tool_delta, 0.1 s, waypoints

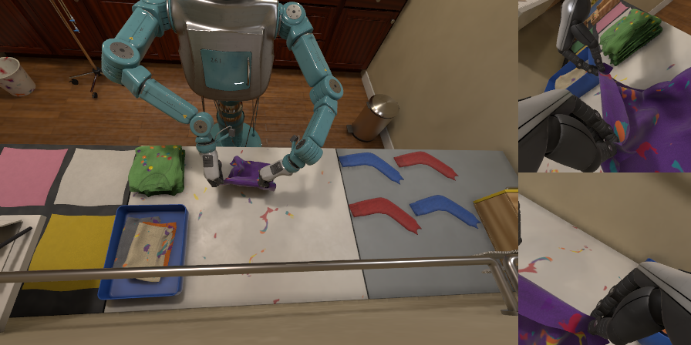R -75 780 354, 22 98 -1, -5 0 -100, 0, tips 16 38 125, 21 51 125, 5 47 125. L 100 789 360, 0 100 0, 95 0 33, 0, tips 15 -46 122, 22 -53 125, 4 -52 124. Base. Camera 905, 8 89 45, 100 -9 0

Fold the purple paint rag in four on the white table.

R504487480498490499501t503536481i498477488m500489493 L516506474500500500500t504476487i497520490m500509495 B500500500
